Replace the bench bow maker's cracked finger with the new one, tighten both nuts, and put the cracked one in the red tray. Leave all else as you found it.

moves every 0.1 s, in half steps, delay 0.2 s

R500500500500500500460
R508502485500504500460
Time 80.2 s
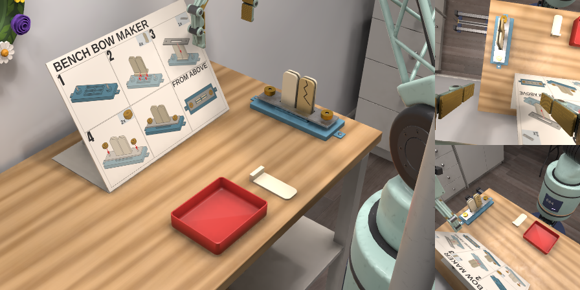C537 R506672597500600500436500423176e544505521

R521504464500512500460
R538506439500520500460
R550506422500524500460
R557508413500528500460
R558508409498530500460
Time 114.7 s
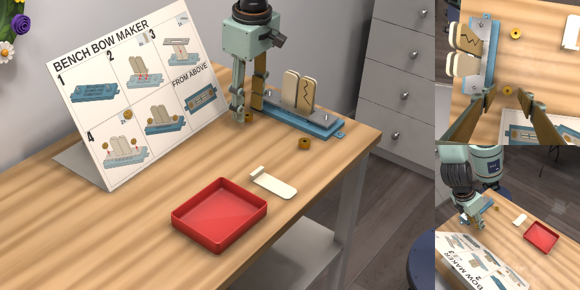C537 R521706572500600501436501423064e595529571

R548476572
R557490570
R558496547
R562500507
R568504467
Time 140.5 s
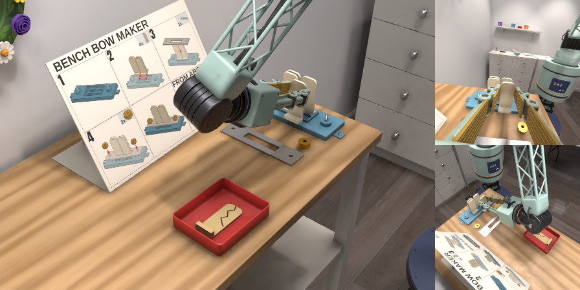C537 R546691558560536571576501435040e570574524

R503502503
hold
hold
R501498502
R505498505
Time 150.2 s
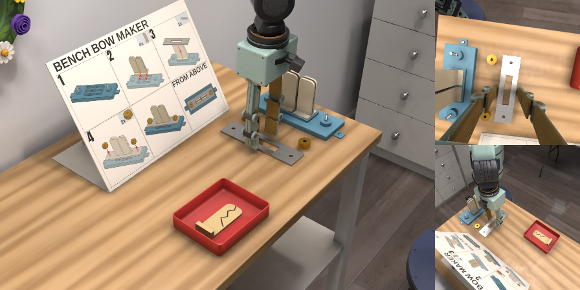C537 R528712547500600500436500424064e595530555

hold
hold
R500500500500500500460
R500500500500500500460
R500500500500500500460
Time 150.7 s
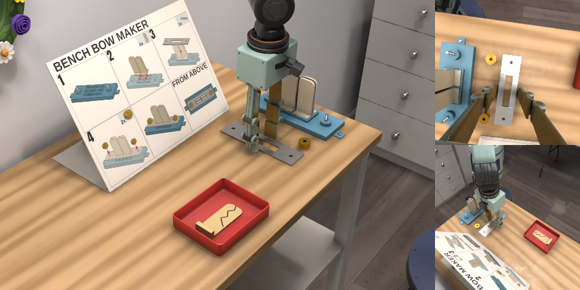C537 R528714547500600500436500424064e594531555

R500500500500500500460
R500500500500500500490
R500500500500500500490
R500500500500500500490
hold
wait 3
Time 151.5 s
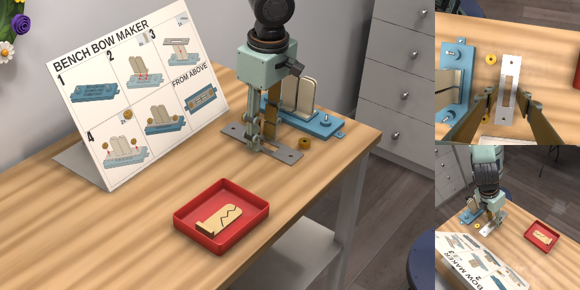C537 R528714547500600500436500424053e594531555

R500476500
R500450500
R500420500
R500406500
R505400505
R509402513
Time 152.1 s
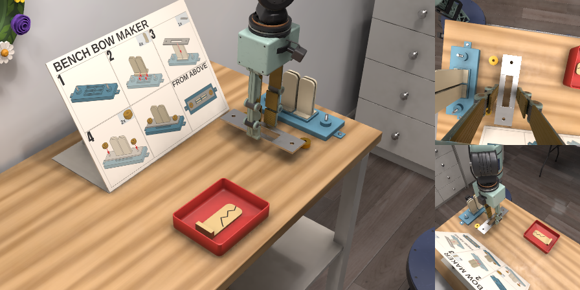C537 R528702547499600500436500424053e599526556

R521414530
R538426547
R552452563
R561472571
R564488576
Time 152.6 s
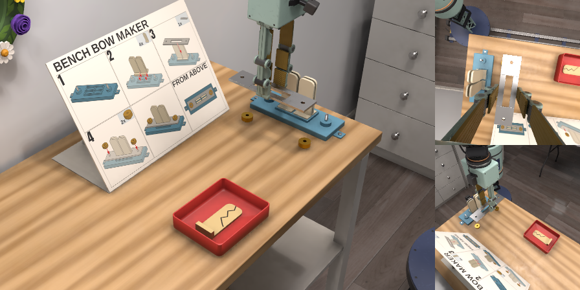C537 R536678556499600500436499423053e619510563

R564494576
R556502565
R543510550503498497500
R527522531
R513528516
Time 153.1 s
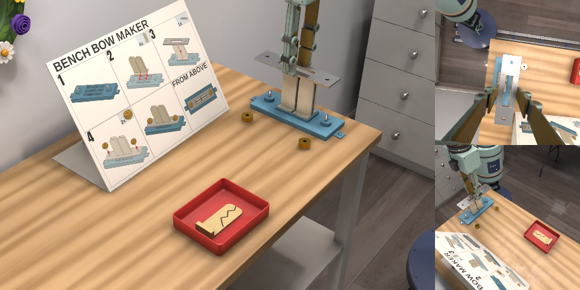C537 R550677573499600499436498424053e628504571

R503522505
hold
hold
hold
R500510500
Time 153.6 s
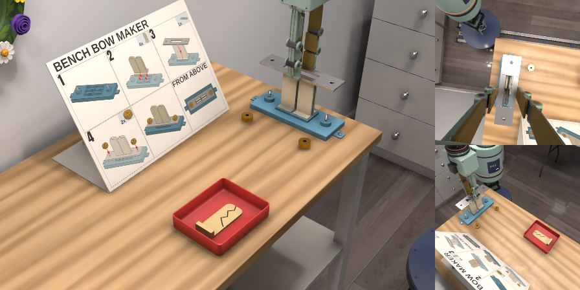C537 R552682576500600500436500423053e626505573

R502522500
R500534500
R500540500
R500554500
R500566500
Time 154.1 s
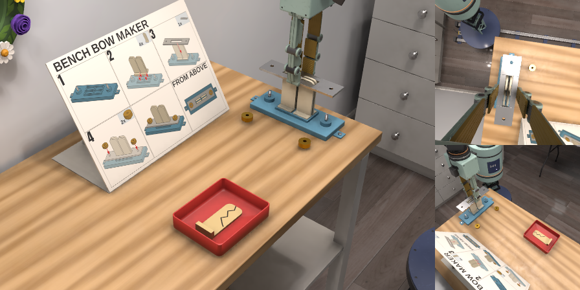C537 R552687576500600500436500423053e623507573

R500560500
R500544500
R502520500
hold
hold
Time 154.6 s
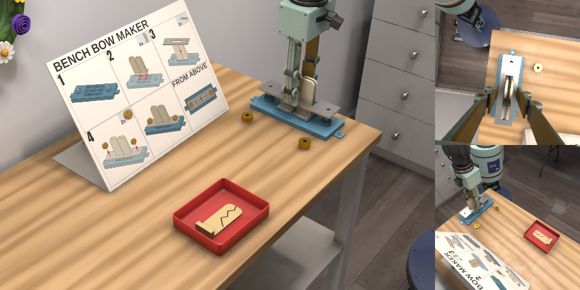C537 R552701576500600500436500423053e612515573

hold
hold
R500502500
R500504500
R500508500
R500510500
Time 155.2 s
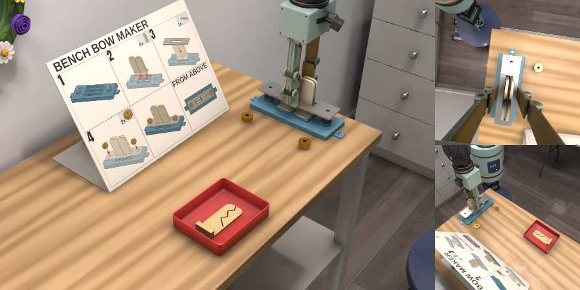C537 R552702576500600500436500423053e612515573

R500510500
R500510500
R500510500
R500512500
R500512500
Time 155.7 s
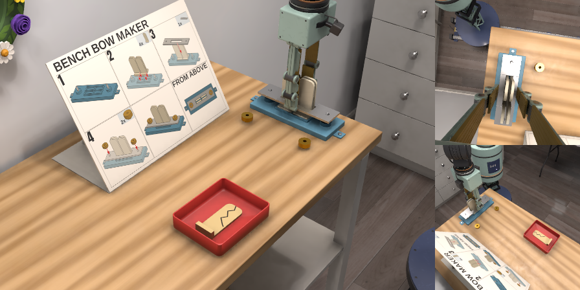C537 R552704576500600500436500423053e610516573

R500510500
R500510500
R500496500
hold
hold
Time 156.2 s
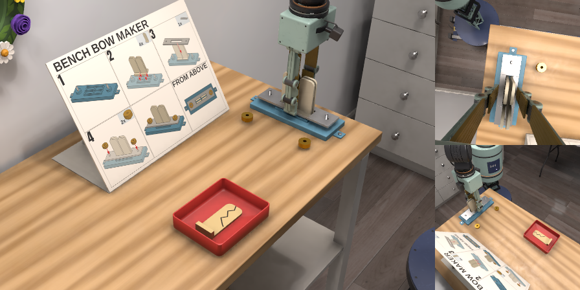C537 R552707576499600500436500423053e608518574

hold
hold
hold
R500482500
R500466500
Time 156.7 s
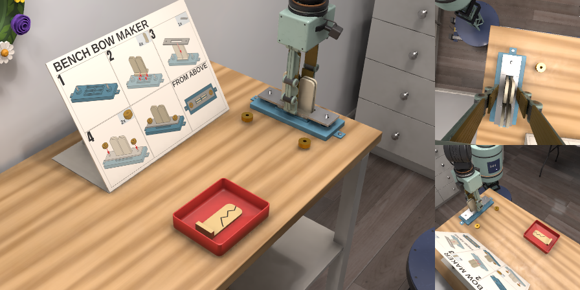C537 R552706576500600500436500423053e608518574

R502470500
hold
hold
R500498500
R500498500
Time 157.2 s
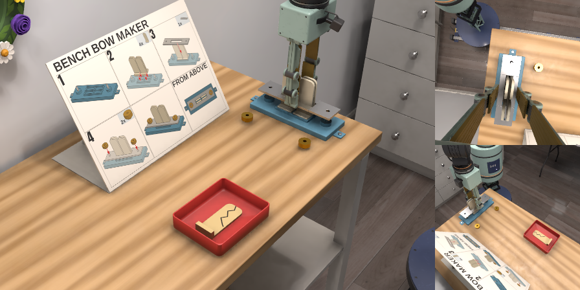C537 R552702576500600500436500423053e612515574

hold
R500500500
R500502502
R498504501
R498508501
R500510500
R500512500
